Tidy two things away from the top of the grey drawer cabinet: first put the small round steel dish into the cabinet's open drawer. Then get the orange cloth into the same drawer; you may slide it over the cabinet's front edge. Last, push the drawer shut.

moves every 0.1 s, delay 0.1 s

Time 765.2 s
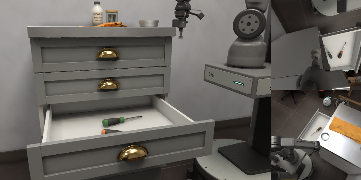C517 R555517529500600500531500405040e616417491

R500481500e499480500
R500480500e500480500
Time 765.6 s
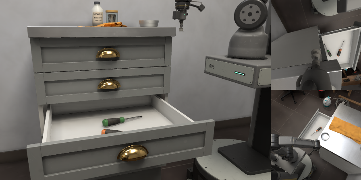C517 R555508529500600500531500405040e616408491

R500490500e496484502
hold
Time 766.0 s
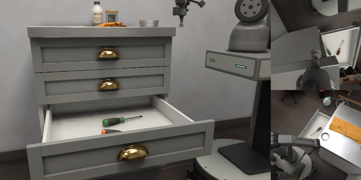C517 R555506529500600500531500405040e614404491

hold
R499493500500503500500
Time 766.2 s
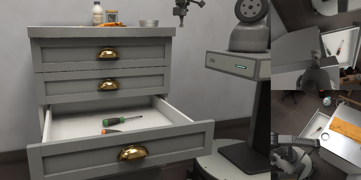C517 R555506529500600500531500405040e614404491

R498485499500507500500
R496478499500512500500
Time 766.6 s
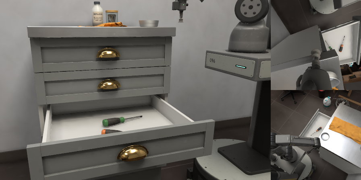C517 R554497528500600500515500401040e619404489

R489473497500517500500
R486476496500517500500
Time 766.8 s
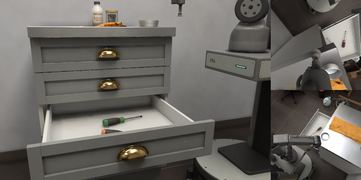C517 R551491528500600500502500400040e620404488

R483480496500518500500
R480485495500518500500
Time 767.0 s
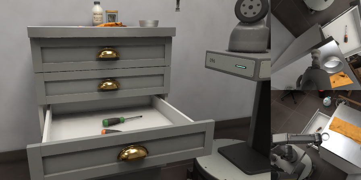C517 R548486527500600501488501401040e619404488

R477490495499517500500
R473494493499517500500
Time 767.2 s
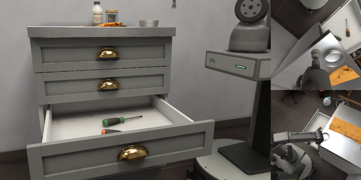C517 R543484525500600500475500403040e616404489

R469497493500517500500
R467501492500517500500
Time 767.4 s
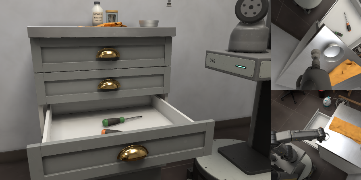C517 R536483524501600500462500408040e611404492

R466504491500517501500
R467508492500515501500
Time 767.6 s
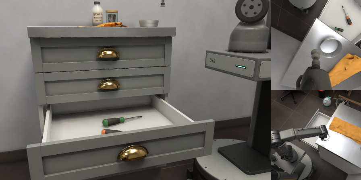C517 R528484522500600500450500413040e605405494

R469512493500512501500
R475516494
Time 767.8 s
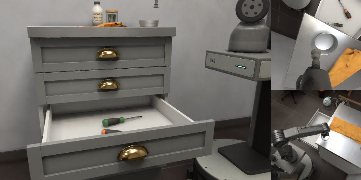C517 R521486520500600500442500419040e599406496

R482516495500502500500
R491509497
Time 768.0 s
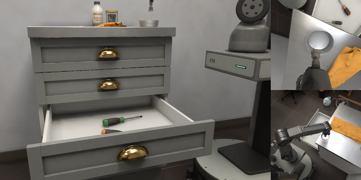C517 R517490519501600500440500420040e595407498

R497503499
R500500500
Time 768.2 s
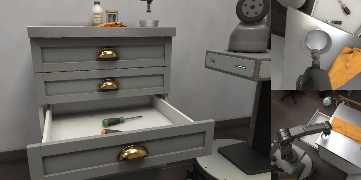C517 R516491519500600500440500420040e594408498

hold
R500500500500500501460
R500502500
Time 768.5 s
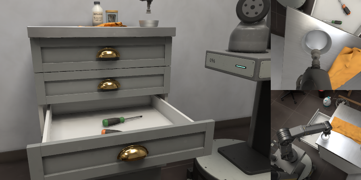C517 R516491519500600500440500420040e594408498

R500504500
R500506500
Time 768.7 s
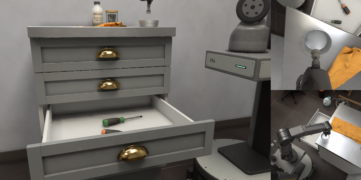C517 R516491519499600500440500420040e594408498

R500506500
R500505500
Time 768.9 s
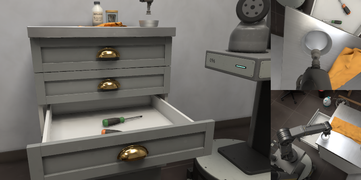C517 R516493519500600500440500420000e593408498

R500505499
R500506499
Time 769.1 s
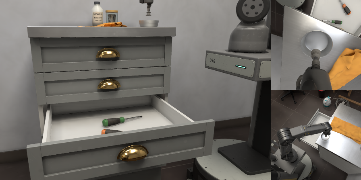C517 R516494519499600500440500420000e593408499

R500506500500499500500
R500505500
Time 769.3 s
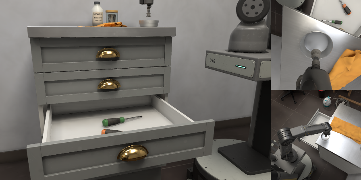C517 R516495518500600500440500420000e592408499

R500505500
R500506499
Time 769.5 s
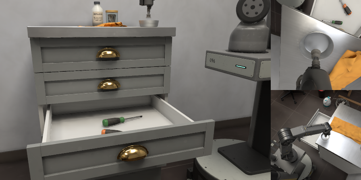C517 R516496518499600500441500419000e592408499

R500506499
R500505500
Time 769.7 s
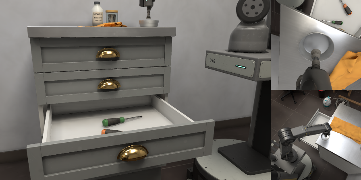C517 R516498518500600500441500419000e592409499

R500505500
R500505500
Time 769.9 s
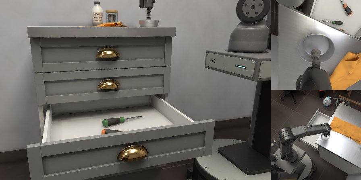C517 R516499518499600500441500419000e591409499

R500506500
R500506500
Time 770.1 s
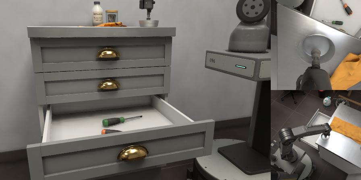C517 R516500518499600500441500419000e590409499

R500505500
R500505500
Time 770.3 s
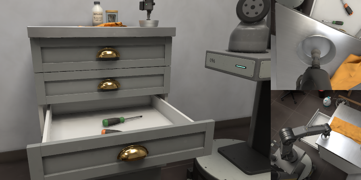C517 R516501518499600500441500419000e590409500

R500506500
R500506500
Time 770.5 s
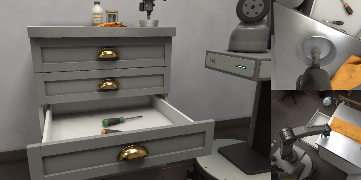C517 R516503518499600500441500419000e589409500

R500505500
R500505500
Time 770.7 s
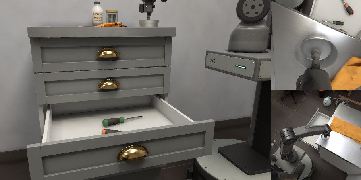C517 R516504518500600500441500419000e589410500

R500506500
R500500500
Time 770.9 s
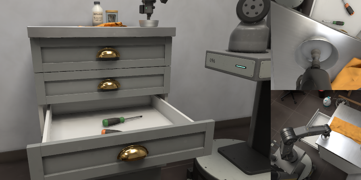C517 R516505518499600500441500419000e588410500

hold
hold
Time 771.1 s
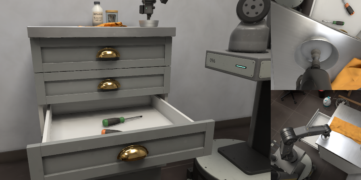C517 R516505518500600500441500419000e589410500

hold
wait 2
R502491495
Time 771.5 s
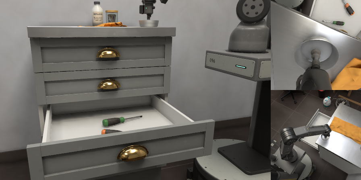C517 R516505518500600500441500419000e589410500

R504482488
R507474479
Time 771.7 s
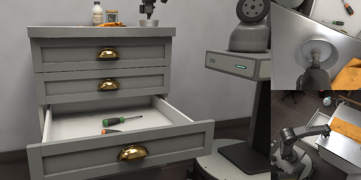C517 R517502517499600500441500419000e591409498

R509470471500501499500
R512474461
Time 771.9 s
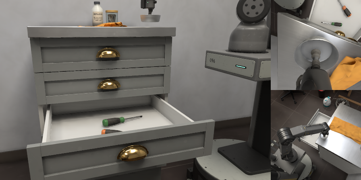C517 R518496511499600500441500419000e597407495

R514483454500501500500
R515493451
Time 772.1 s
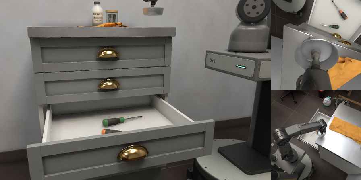C517 R521491502500600500440500420000e602405492

R515502451
R513515455499501499500
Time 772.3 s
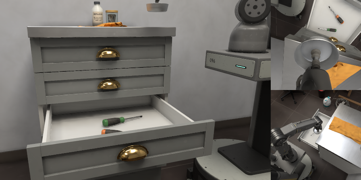C517 R525490491499600501440500420000e606405490

R511527460
R508538469500501500500
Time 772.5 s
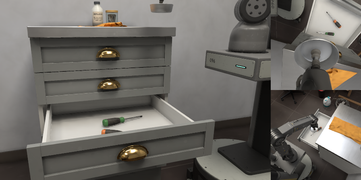C517 R527494481500600500439500421000e604405489

R506545478
R503549486
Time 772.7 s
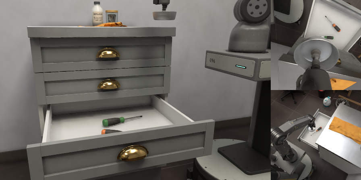C517 R529504475500600501439501421000e599406489

R501551492499501500500
R500552496
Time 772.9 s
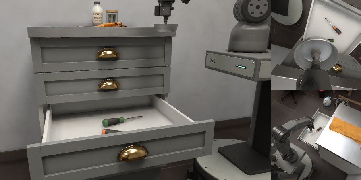C517 R530515472500600501438501421000e591408489

R499552498
R499552499
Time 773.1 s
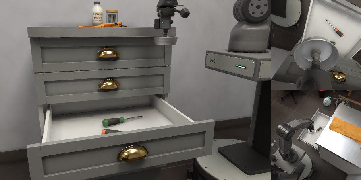C517 R530527472501600500438500422000e581412489

R499552500500501501500e458524497
R499552500e459527494
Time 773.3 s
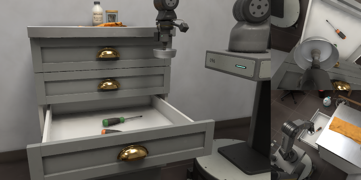C517 R529539471501600500438500422000e571417488

R499551500e460530489
R499551499e462533486
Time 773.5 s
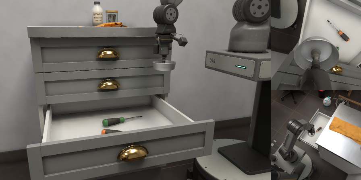C517 R529550471500600500437500422000e562424486

R499552500500501500500
R499552500
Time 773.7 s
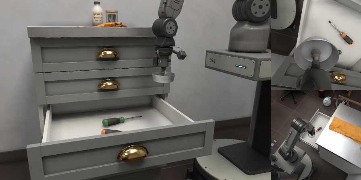C517 R529565471501600500437500423000e554433483

R500552500
R500552500
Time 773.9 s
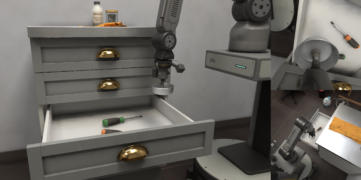C517 R529574471501600500436501423000e547442479

R500551500
R500550500
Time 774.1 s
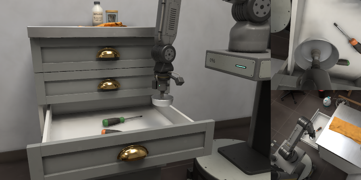C517 R529586471501600500436501423000e542453476

R500547500
R500536500
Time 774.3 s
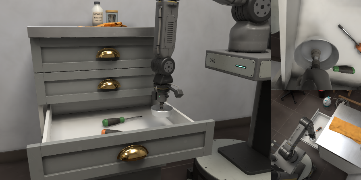C517 R529597471501600500436501423000e538463474

R501525500
R500516500
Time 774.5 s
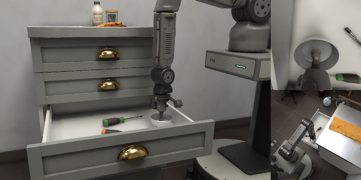C517 R529604471500600500436500423000e537469473

R500511500
R500506500
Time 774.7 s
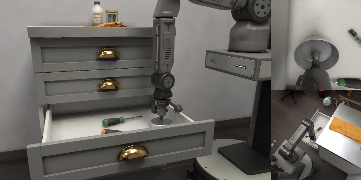C517 R529607471500600500436500423000e536471472

hold
hold
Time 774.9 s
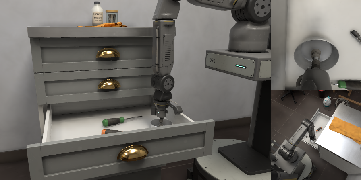C517 R529608471500600500436500423000e536471472

R500501500500500500530
hold
hold
